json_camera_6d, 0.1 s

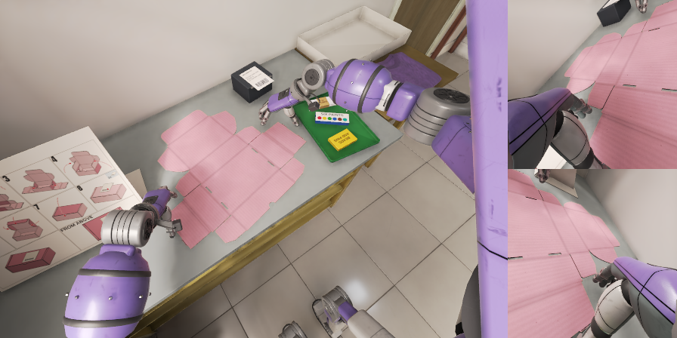R 89 -162 795, 11 46 88, -98 -11 18, 96, tips 15 -12 123, 21 106 124, 4 106 125, -13 107 122. L -234 128 654, 3 54 84, 17 83 -54, 96, tips 15 12 123, 21 -106 124, 4 -106 125, -12 -107 122. Base. Camera 1453, -6 -49 -87
{"right": {"position": [0.089, -0.162, 0.795], "rotation": [-0.175, 0.880, -0.441, -0.979, -0.106, 0.176], "gripper": 0.096, "thumb": [0.015, -0.012, 0.123], "index": [0.021, 0.106, 0.124], "middle": [0.004, 0.106, 0.125], "ring": [-0.013, 0.107, 0.122]}, "left": {"position": [-0.234, 0.128, 0.654], "rotation": [0.984, -0.165, 0.067, 0.175, 0.826, -0.536], "gripper": 0.096, "thumb": [0.015, 0.012, 0.123], "index": [0.021, -0.106, 0.124], "middle": [0.004, -0.106, 0.125], "ring": [-0.012, -0.107, 0.122]}, "base": [0.000, 0.000, 0.000]}

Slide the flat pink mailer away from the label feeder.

{"right": {"position": [0.089, -0.150, 0.809], "rotation": [-0.175, 0.880, -0.442, -0.979, -0.106, 0.177], "gripper": 0.096, "thumb": [0.015, -0.012, 0.123], "index": [0.021, 0.106, 0.124], "middle": [0.004, 0.106, 0.125], "ring": [-0.013, 0.107, 0.122]}, "left": {"position": [-0.232, 0.137, 0.668], "rotation": [0.984, -0.165, 0.067, 0.175, 0.825, -0.537], "gripper": 0.096, "thumb": [0.015, 0.012, 0.123], "index": [0.021, -0.106, 0.124], "middle": [0.004, -0.106, 0.125], "ring": [-0.012, -0.107, 0.122]}, "base": [0.000, 0.000, 0.000]}
